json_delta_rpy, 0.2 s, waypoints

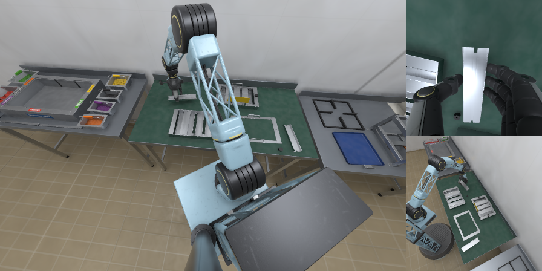R 820 -3 77, 0 1 -100, 94 -34 0, 45, tips 0 -35 175, 30 33 178, 0 33 178, -30 33 178. Base. Camera 1 173 837, 46 -23 -86, -44 -90 0

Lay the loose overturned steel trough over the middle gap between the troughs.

{"arm": {"position": {"x": -33.1, "y": -1.4, "z": 7.8}, "rotation": {"roll": 0.3, "pitch": 0.4, "yaw": 9.5}, "grip": 0.20, "thumb": {"thumb_x": 0.0, "thumb_y": 11.0, "thumb_z": -2.0}, "index": {"index_x": 0.0, "index_y": -6.0, "index_z": -1.0}, "middle": {"middle_x": 0.0, "middle_y": -6.0, "middle_z": -1.0}, "ring": {"ring_x": 0.0, "ring_y": -7.1, "ring_z": -1.4}}}
